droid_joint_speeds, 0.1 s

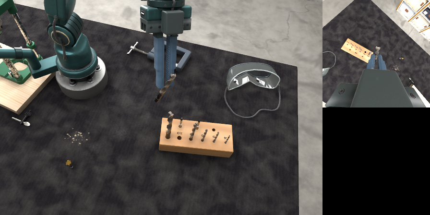R joints -50 7 89 -28 79 63, 285 116 249, 43 -21 -88, -19 -97 14, 9. Camera 546 -55 644, -45 29 -84, 49 87 4

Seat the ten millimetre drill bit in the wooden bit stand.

[-0.12, 0.21, 0.25, -0.39, -0.42, 0.73, 1.00]
